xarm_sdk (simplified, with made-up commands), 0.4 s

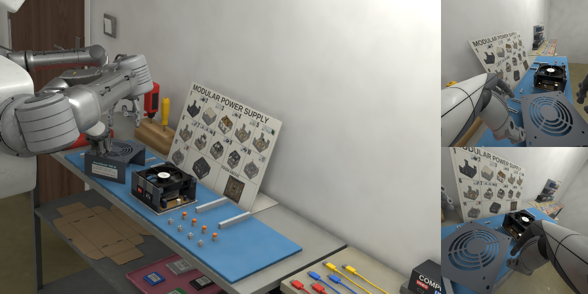R 488 193 115, 26 9 -96, 46 -89 4, 1, tips 16 38 134, 17 63 136, 6 47 80, -11 43 72. L 639 295 148, -29 -35 -89, -68 73 -6, 50, tips 11 -6 134, 17 -96 136, 7 -47 80, -11 -43 72. Base. Camera -435 -1270 922, 64 65 -41, 74 -67 9
right.set_servo_cartesian([488.2, 192.5, 114.8, 177.4, -15.4, 28.1])
right.set_gripper_position(7)
right.move_thumb(16.4, 37.9, 134.4)
right.move_index(17.0, 62.6, 135.9)
right.move_middle(6.4, 47.3, 80.1)
right.move_ring(-10.6, 43.2, 71.7)
left.set_servo_cartesian([639.1, 294.9, 148.1, -176.0, -26.6, -138.5])
left.set_gripper_position(408)
left.move_thumb(11.2, -5.7, 134.0)
left.move_index(16.6, -96.1, 135.9)
left.move_middle(6.9, -47.1, 80.3)
left.move_ring(-10.7, -43.3, 71.6)
base.move(0.0, 0.0, 0.0)

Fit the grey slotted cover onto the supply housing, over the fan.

right.set_servo_cartesian([488.1, 191.6, 114.2, 177.6, -15.8, 28.1])
right.set_gripper_position(5)
right.move_thumb(16.0, 38.4, 134.0)
right.move_index(16.8, 61.7, 135.3)
right.move_middle(6.3, 47.3, 80.7)
right.move_ring(-10.6, 43.2, 71.6)
left.set_servo_cartesian([646.9, 282.6, 138.1, -180.2, -20.4, -146.6])
left.set_gripper_position(405)
left.move_thumb(11.3, -5.2, 134.0)
left.move_index(16.6, -96.8, 135.9)
left.move_middle(6.9, -47.7, 80.5)
left.move_ring(-10.7, -43.3, 71.8)
base.move(0.2, 0.1, 0.0)
